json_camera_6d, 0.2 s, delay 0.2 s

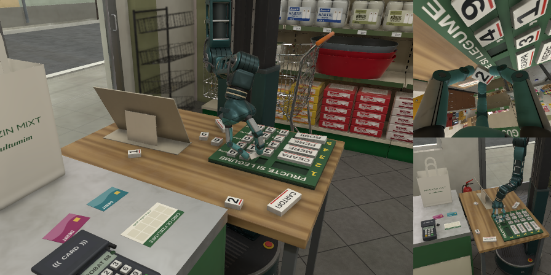R 135 37 954, 40 92 4, 91 -40 -9, 32, tips 0 -26 153, 21 12 152, -20 12 153. Base. Camera 500, 0 -91 -42
{"arm": {"position": [0.135, 0.037, 0.954], "rotation": [0.067, -0.071, 0.995, 0.914, -0.396, -0.090], "gripper": 0.032, "thumb": [0.000, -0.026, 0.153], "index": [0.021, 0.012, 0.152], "middle": [-0.020, 0.012, 0.153]}, "base": [0.000, 0.000, 0.000]}

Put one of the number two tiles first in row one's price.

{"arm": {"position": [0.156, 0.032, 0.977], "rotation": [-0.578, -0.124, 0.807, 0.783, -0.363, 0.505], "gripper": 0.018, "thumb": [0.000, -0.026, 0.153], "index": [0.017, 0.010, 0.151], "middle": [-0.016, 0.009, 0.152]}, "base": [0.000, 0.000, 0.000]}
